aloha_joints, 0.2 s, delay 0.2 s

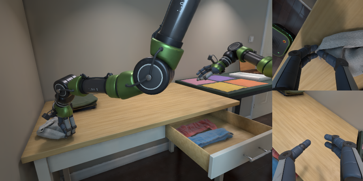R joints 17 -8 114 52 -104 16, 515 -182 1002, 74 39 -55, 63 -69 36, 36, tips 0 -27 145, 12 26 147, -12 26 146. L joints 45 16 72 10 -50 164, 476 598 837, -1 -1 -100, 84 54 -2, 0, tips 0 6 142, 12 -7 145, -12 -5 144. Torso joints 722. Base. Camera -201 533 1184, 90 -36 -26, -38 -92 -5
[0.789, 0.279, 1.253, 0.181, -0.871, 2.857, 0.00, 0.000, 0.006, 0.142, 0.012, -0.007, 0.145, -0.012, -0.005, 0.144, 0.304, -0.131, 1.996, 0.902, -1.823, 0.276, 0.29, 0.000, -0.027, 0.145, 0.012, 0.026, 0.147, -0.012, 0.026, 0.146, 0.722, 0.000, 0.000, 0.000]

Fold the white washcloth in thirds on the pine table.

[0.789, 0.275, 1.287, 0.176, -0.901, 2.864, 0.00, 0.000, -0.014, 0.131, 0.012, 0.010, 0.136, -0.012, 0.010, 0.136, 0.304, -0.125, 2.021, 0.908, -1.841, 0.300, 0.29, 0.000, -0.027, 0.145, 0.012, 0.026, 0.146, -0.012, 0.026, 0.146, 0.759, 0.000, 0.000, 0.000]
